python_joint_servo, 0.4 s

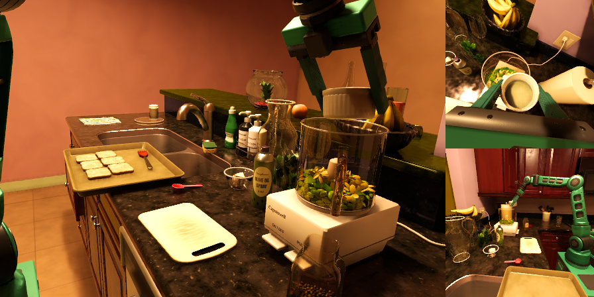R joints 70 11 41 79 -17 59 -26, 842 -352 326, 57 -3 -82, 16 -98 15, 87. Camera 348 -684 394, 54 79 -27, 83 -56 4
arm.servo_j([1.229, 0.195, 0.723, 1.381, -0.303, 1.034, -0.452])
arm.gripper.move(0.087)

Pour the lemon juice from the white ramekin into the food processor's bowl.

arm.servo_j([0.844, 0.173, 0.439, 1.329, 0.073, 1.106, -0.912])
arm.gripper.move(0.077)
